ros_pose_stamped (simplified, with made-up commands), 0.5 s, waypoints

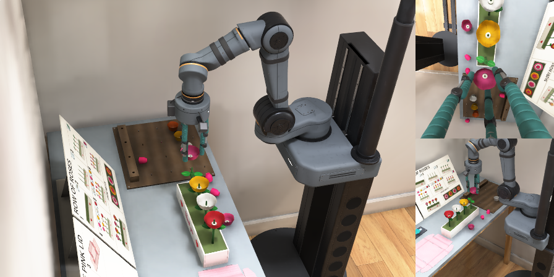R 465 41 189, 0 -1 -100, 66 75 -1, 52. Base. Camera 821 1331 1332, -23 -74 -63, -96 27 5
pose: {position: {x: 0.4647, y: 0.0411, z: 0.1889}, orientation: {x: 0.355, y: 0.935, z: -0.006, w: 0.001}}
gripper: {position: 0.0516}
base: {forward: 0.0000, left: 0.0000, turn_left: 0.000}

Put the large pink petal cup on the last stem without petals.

pose: {position: {x: 0.4621, y: 0.0513, z: 0.1938}, orientation: {x: 0.359, y: 0.933, z: -0.004, w: -0.001}}
gripper: {position: 0.0469}
base: {forward: 0.0000, left: 0.0001, turn_left: 0.000}
